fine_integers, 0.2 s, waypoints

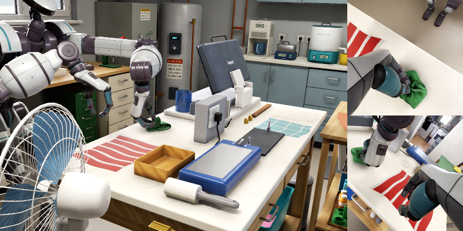R 661 -189 1010, 0 0 -100, 97 23 0, 23, tips 22 36 153, 30 79 154, 6 79 154. L 757 67 924, 29 66 -69, 34 60 72, 0, tips 20 -49 154, 29 -66 155, 6 -65 155. Base. Camera 1574 -1301 1417, -44 85 -28, 88 47 4
66106,-18898,100984,-19468,-24647,64,2257,2159,3626,15291,2966,7947,15447,576,7899,15410,75667,6728,92390,6542,26906,11701,0,2049,-4859,15435,2871,-6636,15537,625,-6483,15469,0,0,0

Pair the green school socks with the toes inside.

66101,-18898,100991,-19469,-24648,64,2237,2157,3635,15291,2970,7968,15439,574,7883,15403,75510,6357,93690,6547,26901,11699,0,2458,-8313,13975,2874,-4417,14538,687,-5443,14909,12,1,-3
